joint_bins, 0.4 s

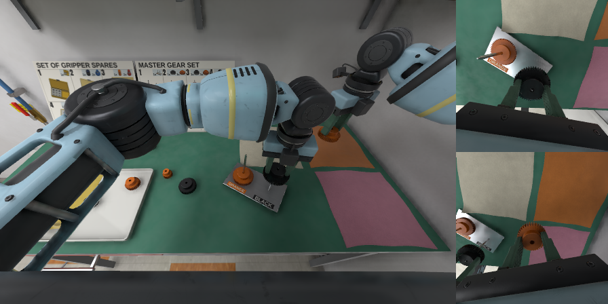R joints 114 49 -74 88 88 -105 19, 554 -318 1008, 0 0 -100, 34 -94 0, 37. L joints 121 -10 -91 76 95 -89 76, 437 -140 957, 0 -1 -100, -17 -99 1, 43. Torso joints 409. Base. Head 0 49. Camera 191 0 1312, 66 0 -75, 0 -100 0

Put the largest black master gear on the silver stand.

128 128 128 128 128 128 128 0 125 128 126 129 125 130 128 76 128 128 128 128 128 128
